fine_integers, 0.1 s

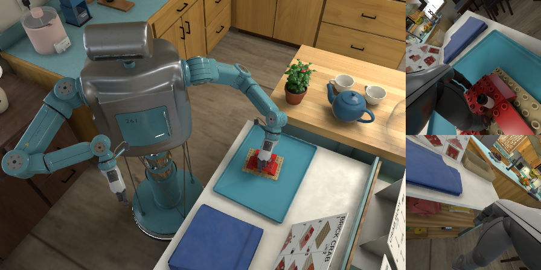R 352 -122 983, 0 0 -100, 99 16 0, 54, tips 15 0 124, 16 95 125, 6 43 74. L 257 467 851, 0 0 -100, -84 54 0, 38, tips 15 -11 124, 15 -83 125, 6 -45 63. Base. Camera 1050 115 2130, -62 8 -78, 19 98 -6
35196,-12239,98287,20383,23895,52,5430,1526,-34,12408,1562,9453,12503,615,4339,7437,25651,46678,85136,-15071,27545,15,3790,1507,-1080,12436,1524,-8279,12540,605,-4460,6285,0,0,0

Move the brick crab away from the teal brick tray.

35205,-12213,98290,20383,23896,52,5496,1530,-54,12405,1562,9502,12497,617,4343,7422,25650,46678,86036,-15084,27541,25,2249,1698,-3877,11940,1761,-5483,12042,605,-4462,6275,1,1,4
